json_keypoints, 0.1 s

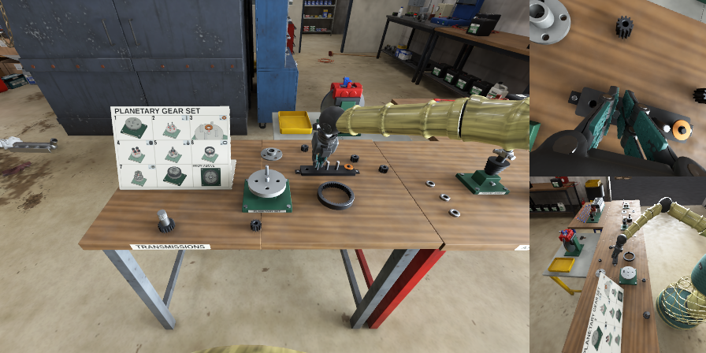R 918 -38 904, 36 8 -93, 22 -98 0, 11. Base. Camera 134 17 1449, 75 16 -64, 20 -98 0
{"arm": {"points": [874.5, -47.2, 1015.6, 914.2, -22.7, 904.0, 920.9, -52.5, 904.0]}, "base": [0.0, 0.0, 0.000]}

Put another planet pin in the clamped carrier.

{"arm": {"points": [874.5, -46.4, 1021.3, 915.4, -27.1, 909.7, 919.7, -46.7, 909.7]}, "base": [-0.1, 0.0, 0.000]}
